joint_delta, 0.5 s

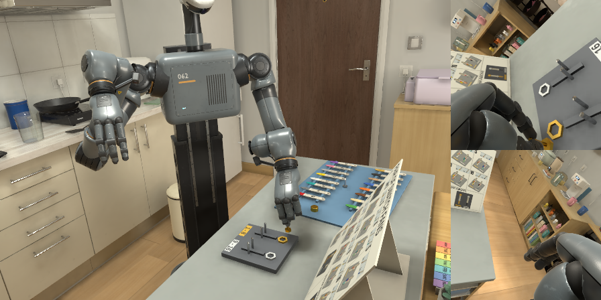R joints 19 38 9 138 41 -115 29, 480 -301 325, 0 0 -100, 100 0 0, 96, tips 17 -13 122, 29 106 123, 6 107 125, -18 107 121. L joints 13 13 -26 107 5 -74 -1, 572 113 73, 11 19 -98, -86 51 0, 0, tips 24 -38 123, 24 -57 123, 6 -44 75, -13 -40 66. Torso joints 706. Base. Camera 1334 -260 596, -91 24 -34, 28 96 -7

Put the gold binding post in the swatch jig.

Rt500500500 L518490484464503524493500t501496499i500504499m500500500r500500500 B500500500
